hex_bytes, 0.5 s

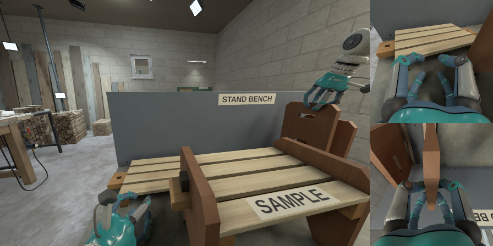R 517 64 493, -6 93 36, -82 -25 51, 22, tips 0 -17 122, 18 0 123, 0 18 122, -18 0 123. L -114 286 246, 19 26 95, 73 -68 4, 41, tips 0 27 123, 27 0 123, 0 -27 123, -27 0 123. Base. Head -35 15. Camera 327, 0 26 97, 100 0 0

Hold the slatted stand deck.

B9EBC776D800800800F0A800800800800800800800800800800800800800800800800800800AC2800800800800800800800800800800800800800800800800800
